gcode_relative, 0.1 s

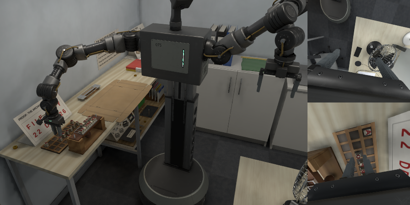R 503 -555 67, -1 0 -100, 5 -100 0, 25. L 354 525 501, 0 0 -100, 0 100 0, 110. Base. Camera 1315 448 976, -77 -36 -52, -41 91 -2

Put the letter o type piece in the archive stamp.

G4 P0
